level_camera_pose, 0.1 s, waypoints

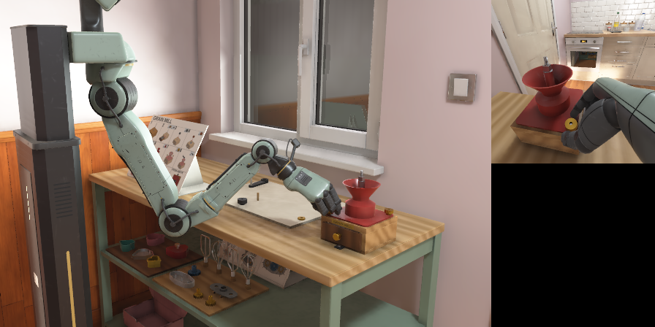R 252 471 1418, 48 80 35, 60 0 -80, 18, tips 19 30 149, 20 82 150, 8 53 90, -13 48 79. Base. Camera 573, 0 23 97, 100 0 0
R563618604548580535560500420018t500500500i500500500m500500500r500500500 B500500500

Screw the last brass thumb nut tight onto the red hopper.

R563618604549580535559500419013t500505500i500496500 B500500499
